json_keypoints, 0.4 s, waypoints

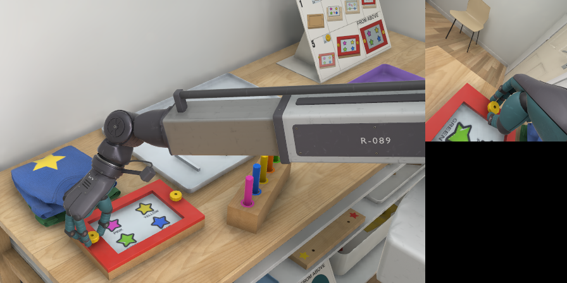R 617 402 54, -1 -1 -100, 5 100 -1, 19, tips 13 29 122, 23 63 123, 6 64 123, -8 28 64, -17 31 56. Base. Camera -114 811 842, 58 -59 -56, -70 -72 3
{"arm": {"points": [618.8, 403.5, 174.0, 616.4, 382.3, 54.3, 618.2, 421.5, 53.8], "thumb": [13.3, 29.0, 121.6], "index": [23.4, 62.7, 122.7], "middle": [5.7, 63.8, 123.0], "ring": [-7.8, 28.3, 64.3], "little": [-16.6, 30.8, 56.3]}, "base": [0.0, 0.0, 0.000]}

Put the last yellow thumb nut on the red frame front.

{"arm": {"points": [620.0, 405.1, 176.0, 609.0, 395.5, 56.3, 628.4, 411.2, 55.8], "thumb": [17.3, 40.9, 117.6], "index": [22.2, 55.3, 120.8], "middle": [6.4, 57.6, 120.7], "ring": [-8.0, 28.4, 62.7], "little": [-16.7, 31.1, 57.7]}, "base": [0.3, 0.4, 0.000]}
